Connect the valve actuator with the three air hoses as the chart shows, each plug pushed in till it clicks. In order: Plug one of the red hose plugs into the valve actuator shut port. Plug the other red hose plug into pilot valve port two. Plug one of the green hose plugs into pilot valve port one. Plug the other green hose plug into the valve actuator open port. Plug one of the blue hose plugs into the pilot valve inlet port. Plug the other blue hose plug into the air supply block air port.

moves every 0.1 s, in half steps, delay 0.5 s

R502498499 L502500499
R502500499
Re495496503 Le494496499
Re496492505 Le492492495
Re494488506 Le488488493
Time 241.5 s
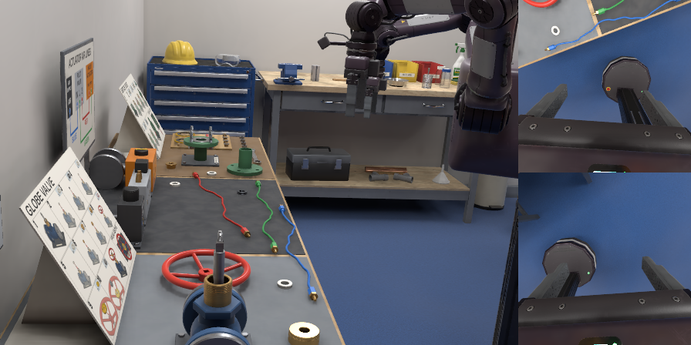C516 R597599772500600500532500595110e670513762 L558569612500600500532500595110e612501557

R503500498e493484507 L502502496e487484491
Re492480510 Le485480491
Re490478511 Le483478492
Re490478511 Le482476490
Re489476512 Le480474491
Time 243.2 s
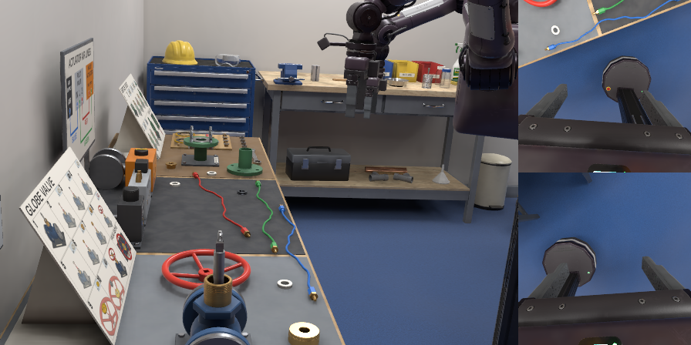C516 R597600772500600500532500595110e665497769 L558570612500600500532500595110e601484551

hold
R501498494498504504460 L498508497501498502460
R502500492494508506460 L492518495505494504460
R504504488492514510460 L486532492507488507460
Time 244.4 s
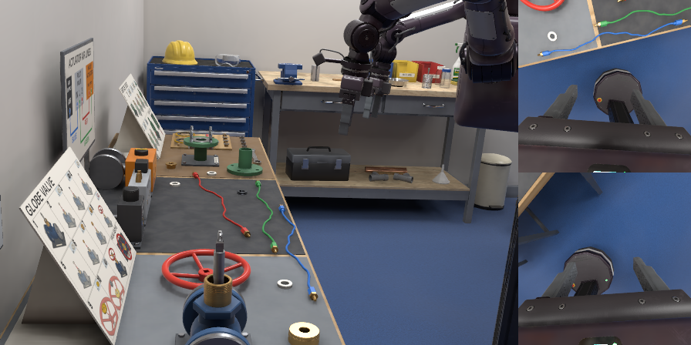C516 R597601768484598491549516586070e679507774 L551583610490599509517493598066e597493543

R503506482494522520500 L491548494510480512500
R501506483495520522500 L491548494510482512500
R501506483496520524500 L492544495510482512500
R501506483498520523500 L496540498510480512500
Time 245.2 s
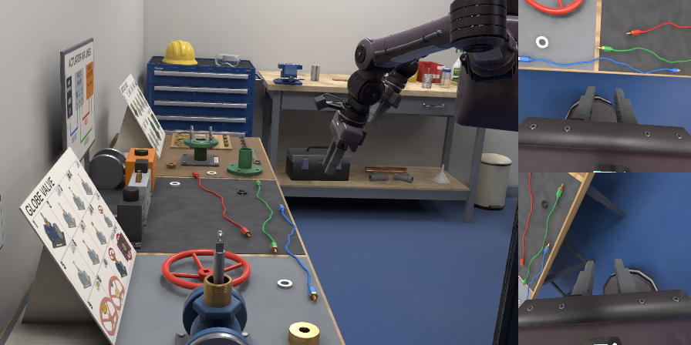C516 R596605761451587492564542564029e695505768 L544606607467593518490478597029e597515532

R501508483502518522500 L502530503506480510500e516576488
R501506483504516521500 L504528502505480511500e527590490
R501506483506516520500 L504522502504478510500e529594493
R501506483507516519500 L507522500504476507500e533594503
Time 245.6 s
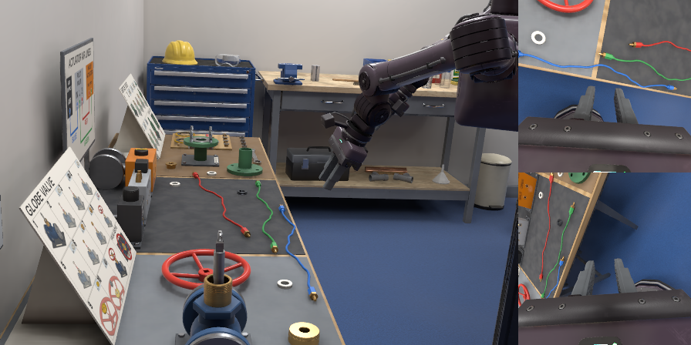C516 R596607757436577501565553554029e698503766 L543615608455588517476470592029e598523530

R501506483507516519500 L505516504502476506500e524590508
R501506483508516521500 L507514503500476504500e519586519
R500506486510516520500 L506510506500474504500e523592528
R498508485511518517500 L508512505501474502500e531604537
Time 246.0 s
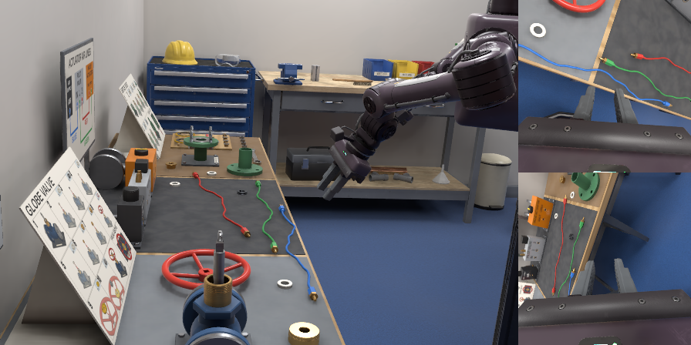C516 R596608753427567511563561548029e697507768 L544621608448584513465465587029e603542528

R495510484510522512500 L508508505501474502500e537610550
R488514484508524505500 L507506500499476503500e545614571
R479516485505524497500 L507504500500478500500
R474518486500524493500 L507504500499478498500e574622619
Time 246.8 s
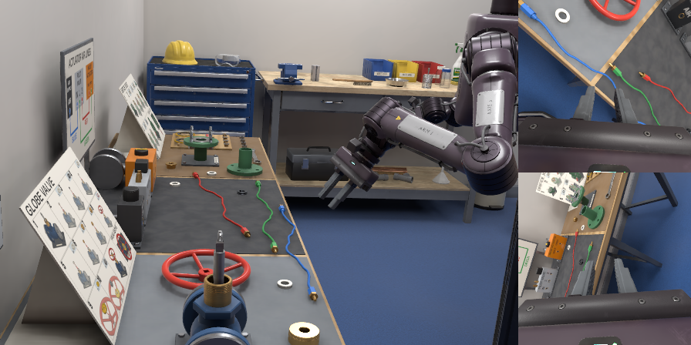C516 R593613746424551540564566538029e684548776 L546625610443582494437461568029e619586546

R479508492490508485500e501512494 L508500495500482496500e517510530
R479506492493508485500e526522486 L507500496500482496500e512506526
R480506491493506485500e538550466 L510500496501482494500e509506525
R486506497493508485500e538572447 L510500496501484494500e509506525
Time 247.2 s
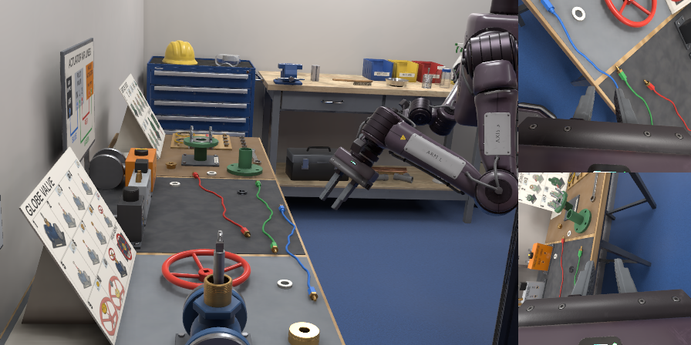C516 R587618745437562547577559524029e676562773 L548626610449585484425465555029e635603573

R489508502493508485500 L511498498501484494500e505504523
R482508502491508482500 L511500498502482492500e506504532
R473512498489510479500 L515500498504476488500
R467516497487512475500 L518500498505474485500
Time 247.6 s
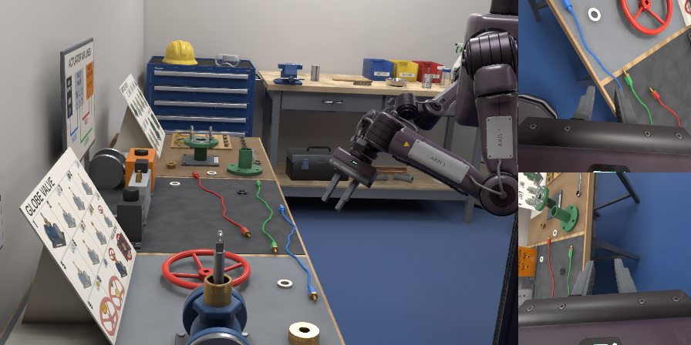C516 R582619744446570547583552517029e679568769 L549627609454586478417468546029e639605580

R465514497487512473500 L519500500505474485500
R468512494487510473500 L519502500505474485500
R471512495487510475500 L519500500506478487500e497502525
R476510496490508480500 L516498499505482490500e495502496
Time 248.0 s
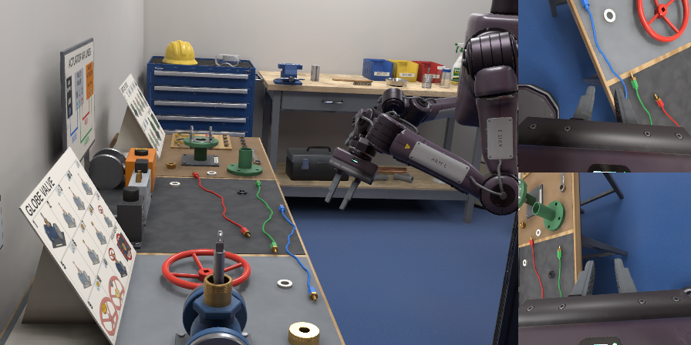C516 R578622744460580544591541508029e680587754 L552627609464590474409473532029e641606588

R483506496493504485500 L511500498505488492500e493500471
R492502498496502490500 L508500497502492496500e492500469
R498500497498502497500 Le495500484
L502498499
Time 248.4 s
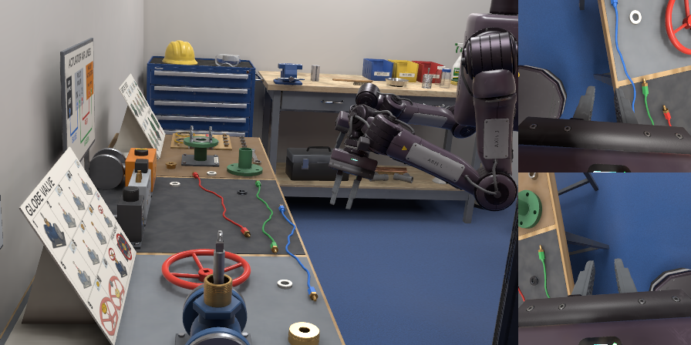C516 R570626744482591538598521496029e664596744 L555627609480594473402483513029e641606598

hold
hold
hold
R502498499
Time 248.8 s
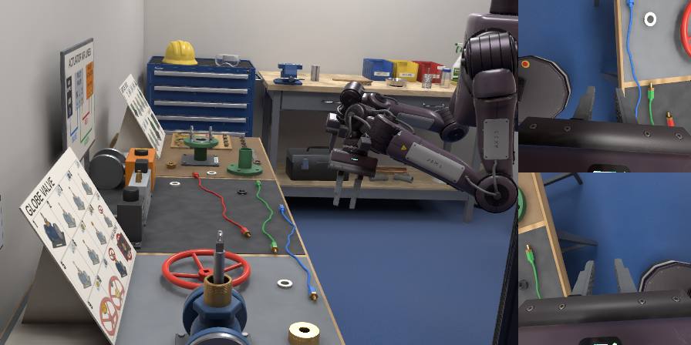C516 R568627743490593535599513493029e657598741 L557627609485595473401487506029e641606593

R503496498 L503498498
hold
hold
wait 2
B504497503
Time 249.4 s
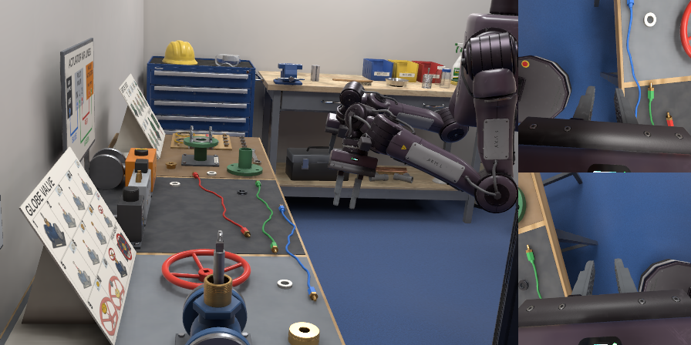C516 R568627743490593535599513493029e658597741 L557627609485595473401487506029e641606593

B511491508
B518485515
B525479520
B532473525
B539469530
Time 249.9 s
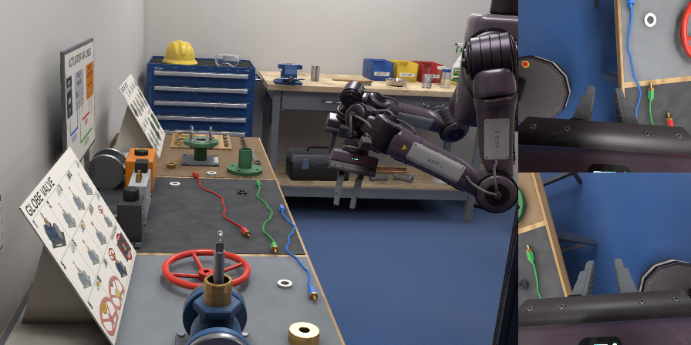C516 R568626743490593535599513494029e657597742 L557627609485595473401486506029e641606593

B544466534
B547463537
B550460539
B553459541
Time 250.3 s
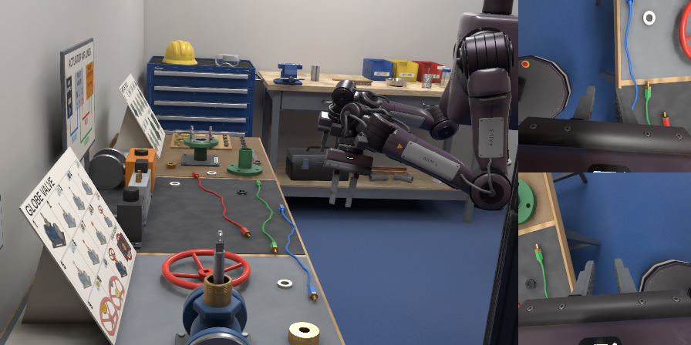C516 R557626748488593535599513498029e644598752 L553627613487595473401486501029e636606604

B553459541
B552459541
B551460540
B549462538
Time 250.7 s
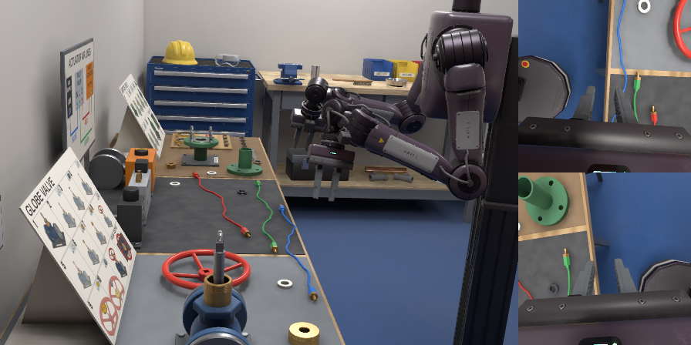C516 R532627757484593533599513509029e617598771 L543627623490595471401487491029e626606623

B545464535
B539468531
B534473527
B528478522
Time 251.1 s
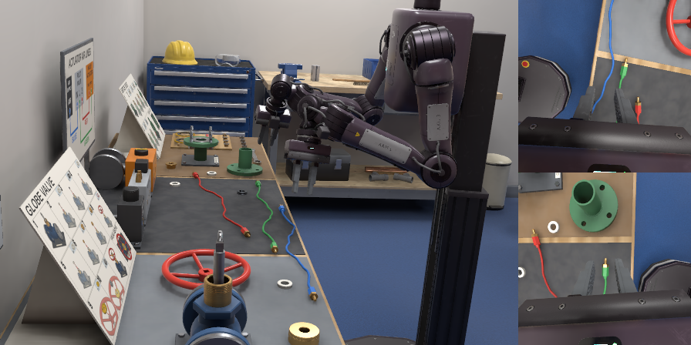C516 R502627764481593531597513521029e585597789 L530627632493595470403487478029e613606643

B521483516
B513489511
B506495505
hold
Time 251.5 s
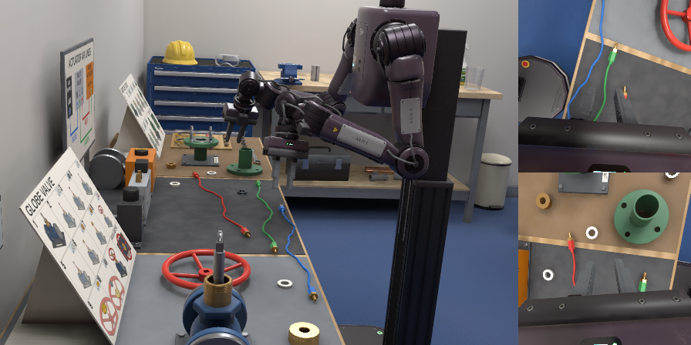C516 R477627767478593528594513531029e559597800 L518627639497595470406487469029e601606657

hold
hold
hold
hold
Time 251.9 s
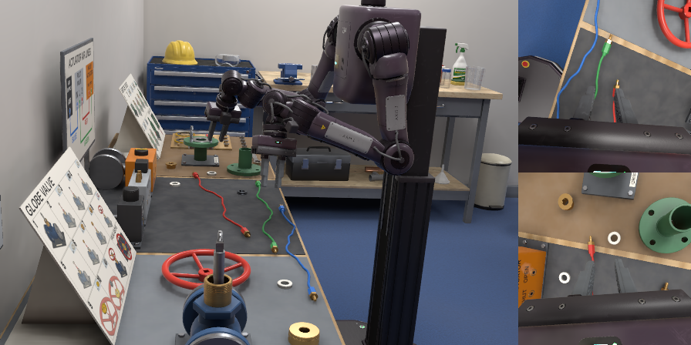C516 R466627767476593527593513536029e549597803 L513627641498595469408487464029e596606662

hold
hold
hold
hold
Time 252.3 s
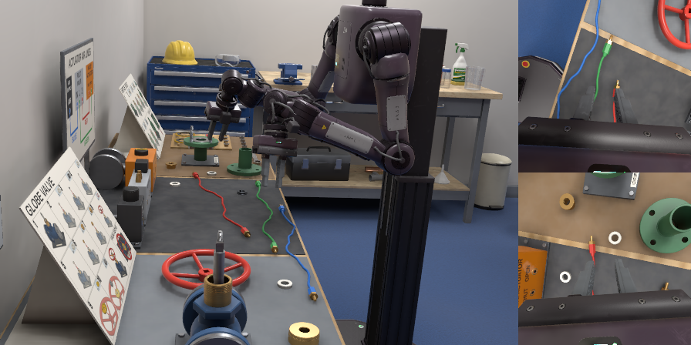C516 R467626767476593528593513536029e549597803 L514627641498595470408486464029e596606661

R494510502501500497500 L493510500502502503500
R482524502501502494500 L481524500506504506500
R469542503500502493500 L469542500508506505500
R459556507501502490500 L459556502507508500500
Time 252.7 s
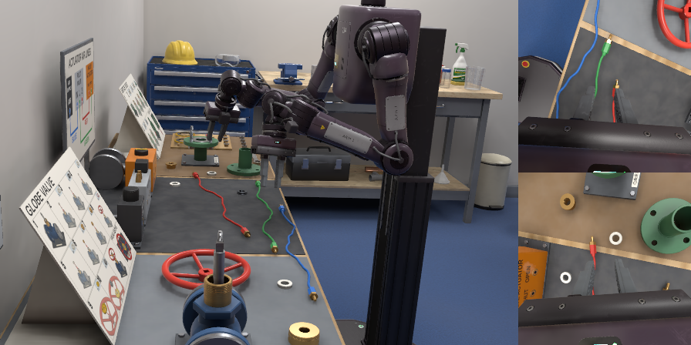C516 R466627767476593527593513535029e549597803 L513627641498595470408487464029e596606661

R455562507501504487500 L454562503505506492500
R457558506501502487500 L456560502501502487500
R467546504500502493500 L467544500499500487500
R481530503500502496500 L481528500497500488500
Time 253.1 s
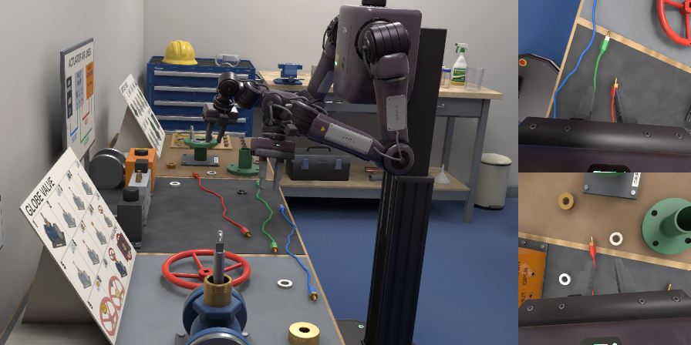C516 R464630767479594528593510535029e547599798 L510631641495596472407485466029e595606660

R493512504 L494512502
hold
R504498500
hold
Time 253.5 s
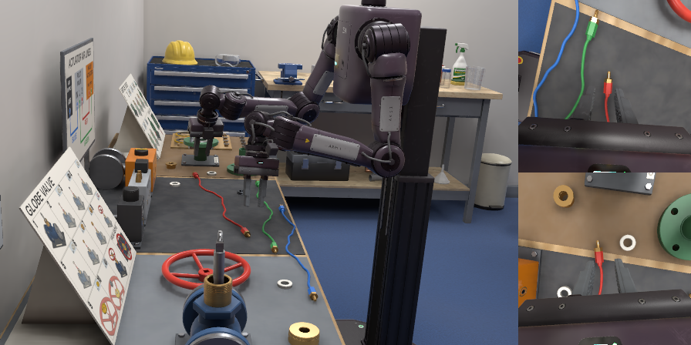C516 R454644769489595529594501533029e541599788 L500644641501597475405493468029e585607655

R500502500 L500502500
R500514500 L500516500498498497500
R501528502500498500500 L502530499495496492500
R501542502 L500542500496496493500
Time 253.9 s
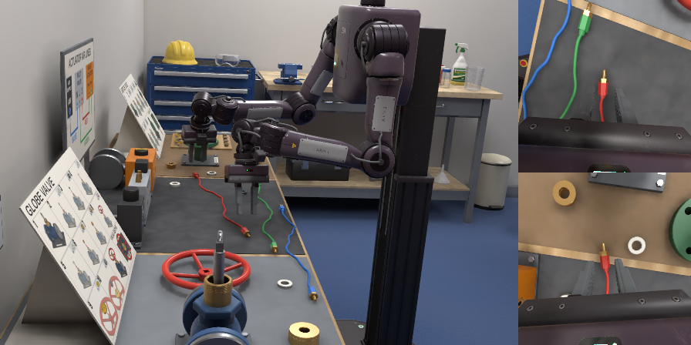C516 R452647769490595529595500532029e540599787 L498647641505596474405496469029e583607654

R501552502 L500548500498498497500
R502546499501500502500 L503546501
R502532499 L503536501
R501518502 L503522501
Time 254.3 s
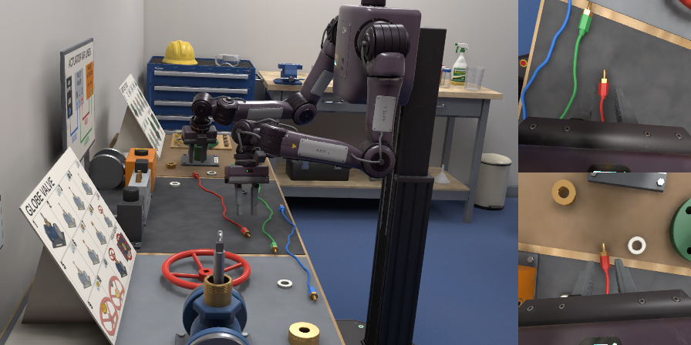C516 R452649769490595529595500532029e540600786 L498649641507596472405498468029e581607652

R503510501 L503510501
hold
hold
R503504501501500497471 L501508502500500500471
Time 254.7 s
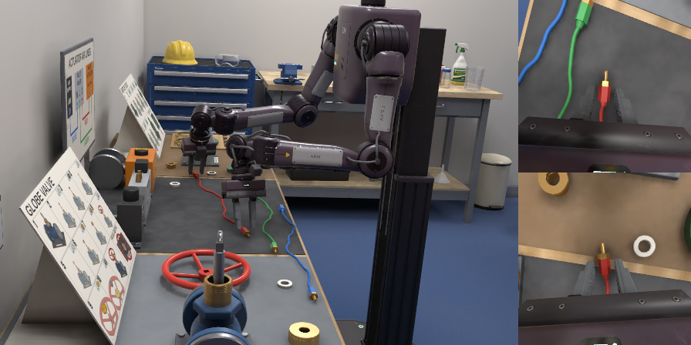C516 R452659769490595529594500533029e541601782 L498660641511595471406500466029e580606647

hold
hold
hold
hold
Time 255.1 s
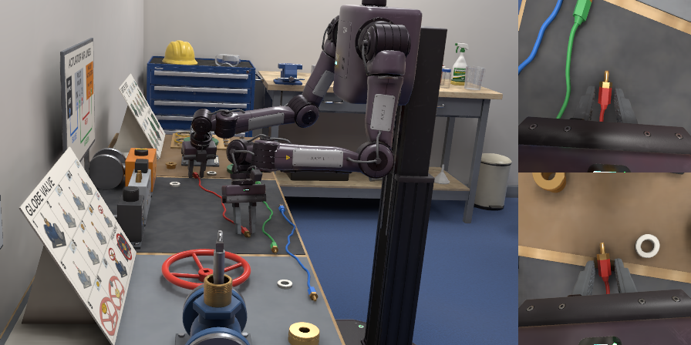C516 R452661769489595529594501533029e541601782 L498661641510595471406500466029e580606647

R502504499500500500500
hold
L499508498
hold
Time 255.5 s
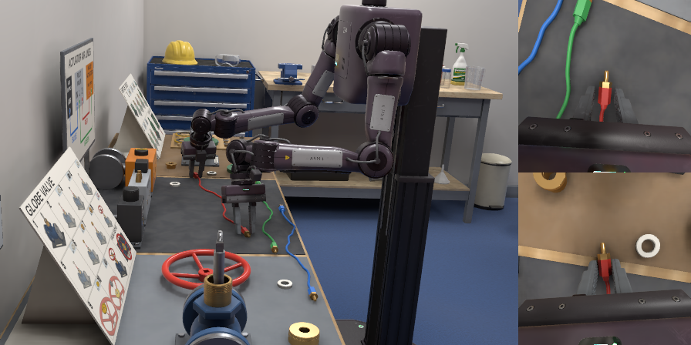C516 R452661769490595530594500533017e541600782 L499661641511595470406500466018e580606647

hold
R502496499 L498494501501502502500
R502484496500498500500 L498474504502504503500
R506464494500496500500 L496444509503510505500e502504529
R510448494500496500500 L499424517504514507500e504504540
R511436491501492502500 L502422525502522511500e508504535
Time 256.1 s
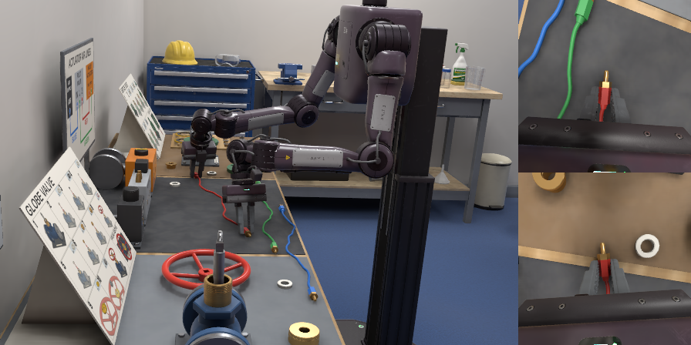C516 R452661769490595530594500533017e541600782 L499661642511595471406500466017e580606647

R515432486503488501500 L502430529500530512500
R520438483506484501500 L502446532501534509500
R525444479507480503500 L500460533501534509500
R529454479507478503500 L500466533499534510500
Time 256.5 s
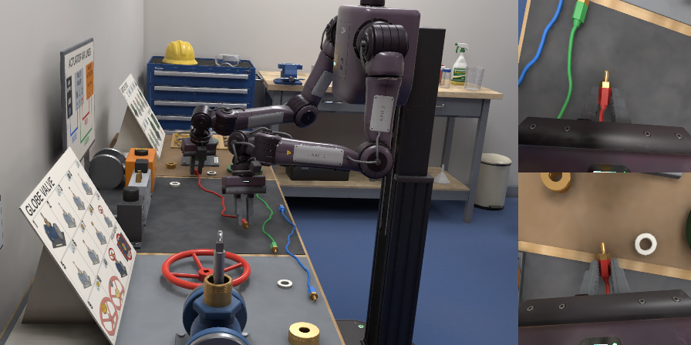C516 R452654768489595529594500535017e542600785 L497651643505596473404497473017e582607652

R530460481506476501500 L502466532498534508500
R532464480506476501500 L503466534495534508500
R532464480505478504500 L503466534494532506500
R530464481505478504500 L502468532494532506500
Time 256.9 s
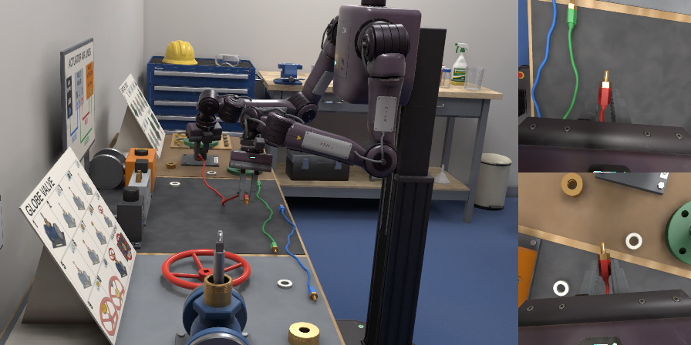C516 R457639764482593531588500548017e542599792 L497637651489596474401488500017e586607657

R529466479505476504500 L503470534496532505500
R531470478505476504500 L503472534495532503500e500500514
R534472478504476502500 L503474534493532504500e497500514
R531474478502476503500 L501478535493532504500e496500509
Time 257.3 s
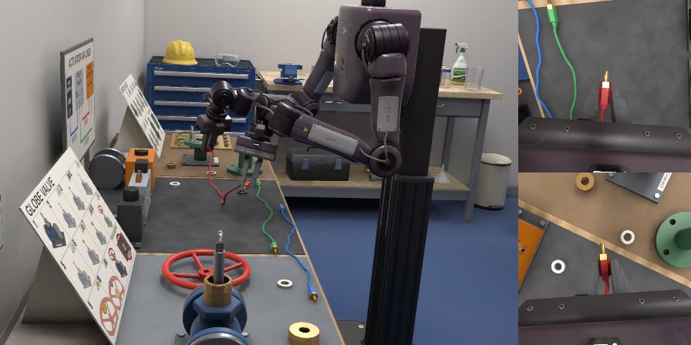C516 R463632760476592531579500561017e544598798 L497631658478594475404484523017e589607658

R530476476502476503500 L501480535494530502500e494500506
R532478475501476502500 L500482533494530502500e494502506
R532480475501476502500 L500484533494530502500e494502506
R530482476501476502500 L501484535492530503500e493500507
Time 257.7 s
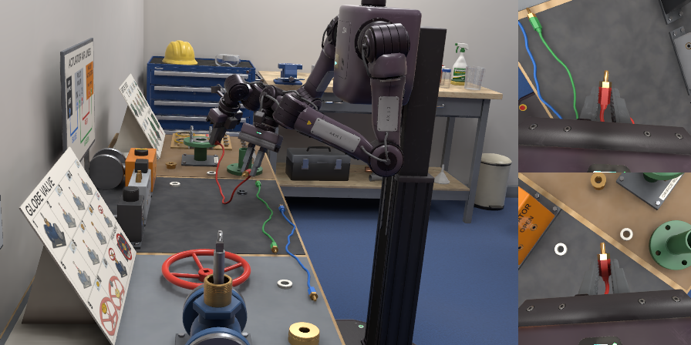C516 R469625755467590529566500575017e546596804 L497624665469592477413483547017e590607660

R531482478501474502500 L501484535492530503500
R533482477501476502500 L501484535492530503500
R532482475501476502500 L501484535492528503500
R530482473501476502500 L501484535494528502500
